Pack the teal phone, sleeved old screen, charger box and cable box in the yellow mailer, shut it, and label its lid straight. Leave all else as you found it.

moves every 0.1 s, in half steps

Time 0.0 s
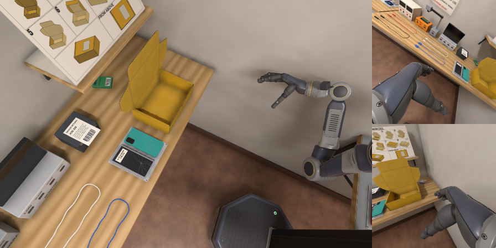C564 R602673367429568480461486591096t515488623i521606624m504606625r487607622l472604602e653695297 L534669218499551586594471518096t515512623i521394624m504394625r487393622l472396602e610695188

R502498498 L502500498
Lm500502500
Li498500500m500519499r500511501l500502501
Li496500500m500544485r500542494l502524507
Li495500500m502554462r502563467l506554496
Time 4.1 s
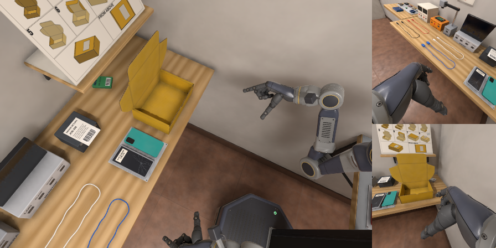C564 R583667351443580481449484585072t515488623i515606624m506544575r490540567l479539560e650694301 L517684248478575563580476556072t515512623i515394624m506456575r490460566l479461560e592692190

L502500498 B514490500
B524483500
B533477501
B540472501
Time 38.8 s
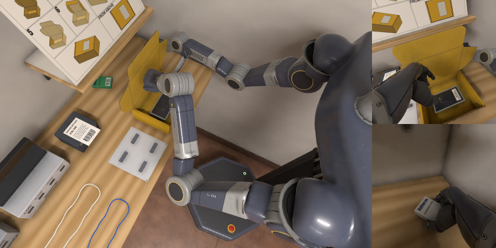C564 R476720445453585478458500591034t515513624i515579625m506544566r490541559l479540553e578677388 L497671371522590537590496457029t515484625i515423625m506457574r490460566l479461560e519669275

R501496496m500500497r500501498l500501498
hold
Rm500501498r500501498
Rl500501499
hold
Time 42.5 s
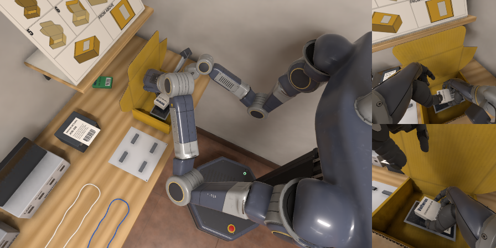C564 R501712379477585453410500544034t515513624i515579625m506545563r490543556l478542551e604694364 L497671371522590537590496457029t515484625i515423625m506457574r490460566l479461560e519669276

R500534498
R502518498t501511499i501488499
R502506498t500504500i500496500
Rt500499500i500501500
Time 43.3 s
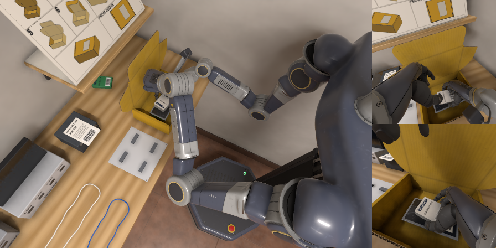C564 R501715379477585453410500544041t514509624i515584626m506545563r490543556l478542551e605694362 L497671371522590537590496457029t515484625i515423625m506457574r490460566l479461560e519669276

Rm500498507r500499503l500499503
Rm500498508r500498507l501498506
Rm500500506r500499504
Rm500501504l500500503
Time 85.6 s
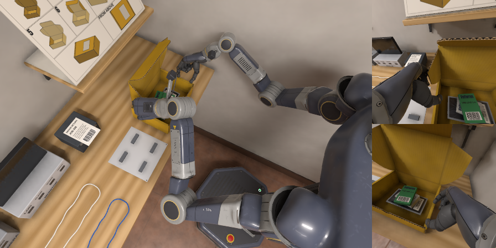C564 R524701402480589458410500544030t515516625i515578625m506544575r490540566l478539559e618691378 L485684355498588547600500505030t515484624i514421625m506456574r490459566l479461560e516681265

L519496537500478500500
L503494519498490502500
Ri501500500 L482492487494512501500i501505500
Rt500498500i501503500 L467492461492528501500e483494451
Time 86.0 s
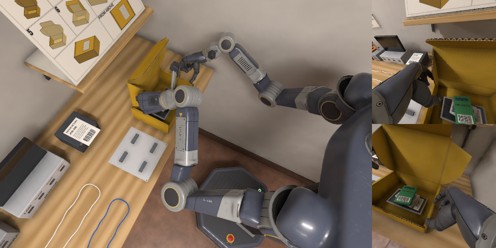C564 R524701402480588458410500544030t516516625i515578625m506544575r490540566l478539559e618691378 L485683358495589545599500511028t515484624i515425625m506456574r490459566l479461560e515679270

R499504494 L460490450492534501500
R498486498t499496500 L459490448492536501500i501500500
R498454502500502500500 L459490448492538501500i500499500
R493432523504510499500t500499499i500499500 L471492450494534501500i499497500
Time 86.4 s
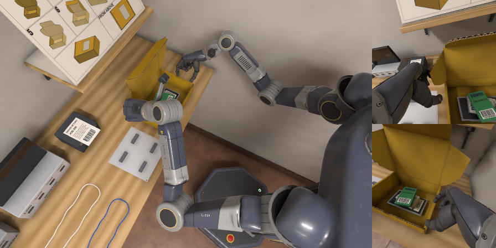C564 R523697402480588458410500544034t515513625i516581625m506544575r490540566l478539559e617689379 L476682347506592539599501483027t515484624i516426625m506456574r490459566l479461560e512678258

R483436552509520495500 L493494449496528499500i499496500
R476448573513526492500t501503500i500497500m500500499e470442540 L526502457500520498500
R473454581515528492500t500508500i500493500m500500498r500500499l501500499e468436538 L560516474506512497500e529536466
R476460573513526494500t500502500i500498500m500500499r500501500l501500500 L579532499511512495500e539546477
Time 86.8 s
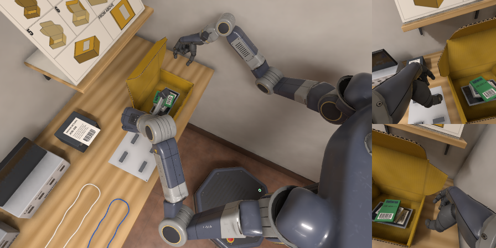C564 R518685417478593470419501559029t515516624i516577625m506544574r490540566l478539559e611677387 L481683338513592538595500468029t515484624i515422625m506456574r490459566l479461560e516683248

R483472552509520495500t500507499i500493499m500500499r500500499l500500499 L579546527511516495500e543546496
R490484529506512497500t500498500i500502500m500500501r500500501l500500501 L563546539508516497500e536534505
L544534532506514497500
L526520518
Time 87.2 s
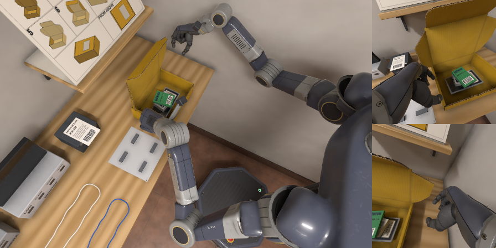C564 R515681425478595476426500567027t515518624i516576625m506544574r490540566l479539559e607671390 L495692345520588542590500457029t515484624i515422625m506456574r490459566l479461560e524691248

L511508506
hold
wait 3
R504498501
hold
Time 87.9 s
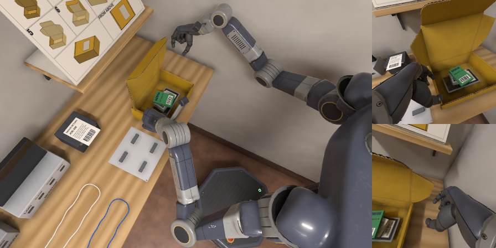C564 R515681425478595476426500567029t515516624i516577625m506544574r490540566l479539560e608671390 L496693346521588542590500457029t515484624i515422625m506456574r490459566l479461560e524692248

hold
hold
R489502505 L502508500500502500500
R476506511 L500518500
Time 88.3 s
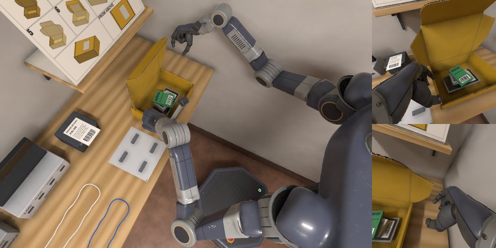C564 R514681426478595476426500567029t515516624i516577625m506544574r490540566l479539560e607670390 L496693346521588542590500456029t515484624i515422625m506456574r490459566l479461560e525692248

R459510517500502500500 L498532502500502500500
R449512517 L498540502
R460510495497500504500 L498532502500502500500
R480504471495496507500 L500522500
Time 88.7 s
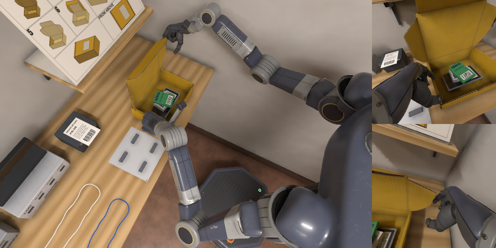C564 R505684428478594475426500567029t515516624i516577625m506544574r490540566l479539560e600665389 L496701347522588542589500455030t515484624i515422625m506456574r490459566l479461560e528695247

R507500463493496507500
R527498465491498509500 L502510498
R533500468489500509500 Lt498500500
R529500466489502509500i499499500 Li499501500
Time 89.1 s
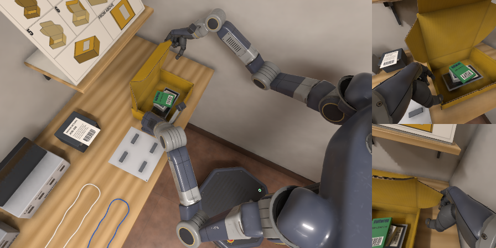C564 R508684420472591469425500566030t515516624i515580625m506544574r490540566l479539560e605673387 L495701347522588542589500455030t517484624i516422625m506456574r490459566l479461560e529695247

R522500459493510507500i500497500 Lt497500500
R513498451495518503500i500496500 Lt497499500
R504498444498524500500i501494500
R496500443498526500500i501492500 Lt497498500
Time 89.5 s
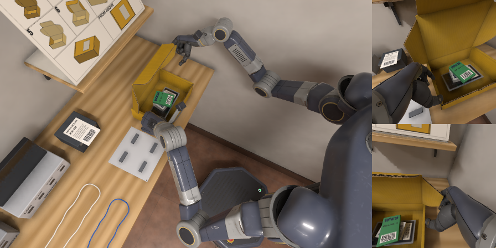C564 R512683411464588470435499576032t515516624i514582625m506544574r490540566l479539560e609681382 L495701347521588542589500455030t516485624i515423625m506456574r490459566l479461560e529695247

R488502444498526500500i502492500e493516481
R483500449500526498500i502493499 Lt496498500
R479498461500522498500 Li499500501
R479496477502514498500 Lt496501500i499498501
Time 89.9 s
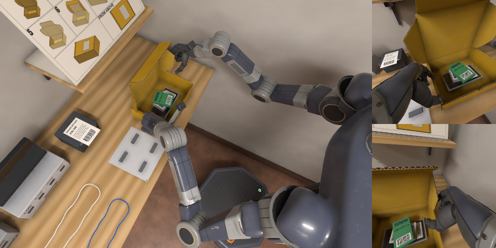C564 R509684402459588477451500587029t515516624i515577625m506544574r490540566l479539560e606684378 L495701347521588542589500455030t516485624i515422625m506456574r490459566l479461560e529695247

R492494511505494497500i501496500 Li499497500
R506490541505476495500 L504508501t495503500i499495500
R514488560505466495500i501498500 L502484500i499494500
R516490563505462495500 L497456495t495502500i499496500e469476506
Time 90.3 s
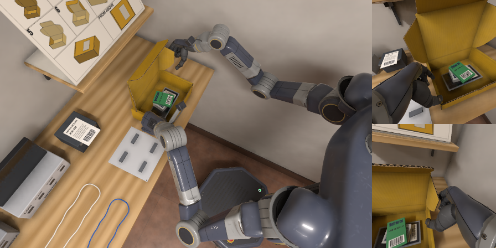C564 R509682409466591475439499580028t515516624i516574625m506544574r490540566l479539560e606680382 L495700347522588542589499455033t513486625i514419626m506456574r490459566l479461560e528694248

R516488561507464495500i500501500 L476432481498494502500t501500500i501500500e457464502
R514486558509466495500i499503500 L455428463493486505500t503498500i501503500e455458502
R501480553510470501500i499504500 L441434462493484507500t503495500e455456502
R482472546513474508500 L431442472495486509500t502491499i501507499m500500497r500500498l500500498e457456502
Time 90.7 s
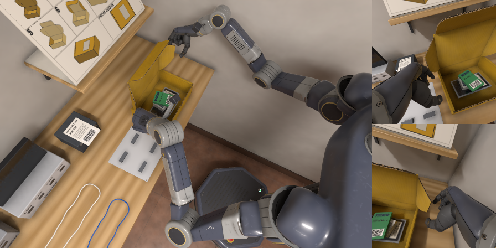C564 R511679422475593472421497561029t515516624i515576625m506544574r490540566l479539560e606670389 L486685341515590540593501462031t514485625i515420626m506456574r490459566l479461560e518686248

R459464537518480517500 L425450500498494516500t501499500i500502500m500501500r499500500l500500499e462454511
R444458527521488523500 L424454526499502522500m500500501l500500501e465456521
R453464516517492521500 L422456540500504526500l500500501e470458528
R470476510512496516500 L425460546502506527500r500500501e476462529
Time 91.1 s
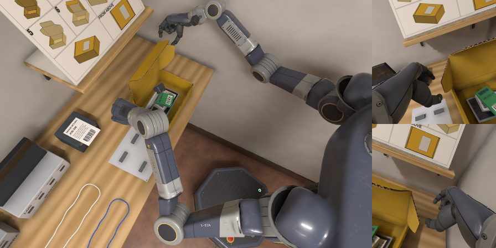C564 R501672429466592481416479550029t515516624i515577625m506544574r490540566l479539560e601663390 L468675344502592539592514463029t515483624i515422626m506456574r490459566l479461560e510676252

R485486504 L444468539503506521500e483472524
R498496500502500502500 L464480523504504515500e490484515
L482490512503502508500
L495496503501500504500
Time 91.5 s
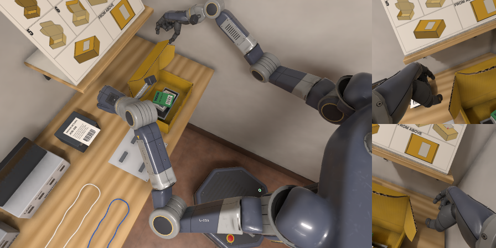C564 R498670430463591483416475549029t515516624i515577625m506544574r490540566l479539560e600663390 L458670351493591541588524460029t515484625i515422626m506456574r490460566l478461560e508671255

hold
L504500499
hold
R501498490500498502500 L508500503502502502500
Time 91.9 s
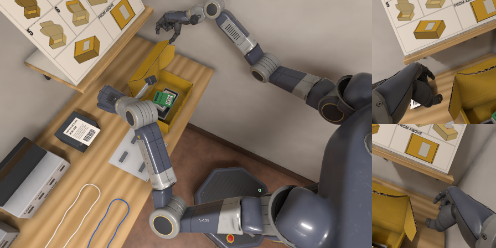C564 R498670430463591483416475549029t515516624i515577625m506544574r490540566l479539560e600663390 L458670351492591541588525461029t515484625i515422626m506456574r490460566l478461560e508672255

R499498480501496504500 L513498508504504503500
R498498467501492508500 L522498515505506505500
R498498457503488510500 L530498520505508507500
R502498458505486511500 L531498521505510511500
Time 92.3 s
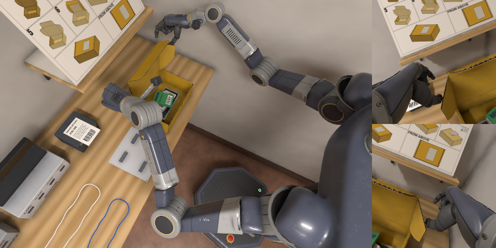C564 R497670423459589482415470543029t515516624i515577625m506544574r490540566l479539560e601668388 L462670354491589544586530458029t515484625i515422626m506456574r490460566l478461560e509674255

R505496462505486511500 L532496517504512513500
R507496467507486511500 L532496515504514513500
R505496466509486511500 L531498512504514513500
R502498468511486510500 L526498516502514514500t501501500
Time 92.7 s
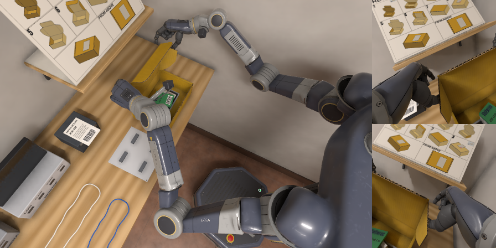C564 R498669416454587482414461532030t514516624i515577625m506544574r490540566l479539560e604674386 L469670358487587548578539451029t514483624i515422626m506456574r490460566l478461560e511677254

R500500470511486508500 L524498517502514514500
R499500476509488507500 L520500515501512510500e500500498
R498500484505492505500t503499501 L513500510501508506500t503501500e498496498
R499500492t503500501 L507500505t504501500
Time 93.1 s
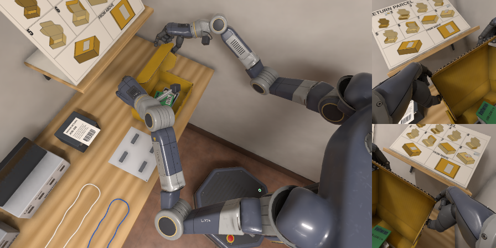C564 R498669412451586484414454522030t513515624i515577625m506544574r490540566l479539560e605676384 L472670361484585550569546444030t512484624i515422626m506456574r490460566l478461560e512678254

Rt504500501
R501502496500500502500t504501500 L502500500500500500500t505501501
hold
Rt504502500 Lt506501501
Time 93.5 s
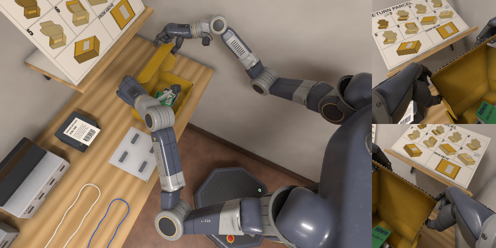C564 R497669411450585484414454521031t514515625i515577625m506544574r490540566l479539560e605677384 L472670361484585550569546444030t513484625i515422626m506456574r490460566l478461560e512678253

Lt506501500
hold
hold
Rt503502500
Lt505501500
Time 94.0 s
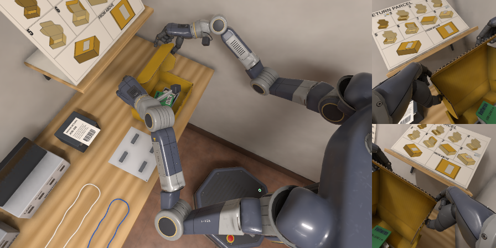C564 R497669411450585484414454521031t515515625i515577625m506544574r490540566l479539560e605677384 L472670361484585550569546444030t515484624i515422626m506456574r490460566l478461560e512678253

R509502493 L510502497502498502500
R516506490501500504500t503503500 L519504493503498505500
R528510484505500509500 L532508486505500507500
R539512477505500511500 L541512479505500511500
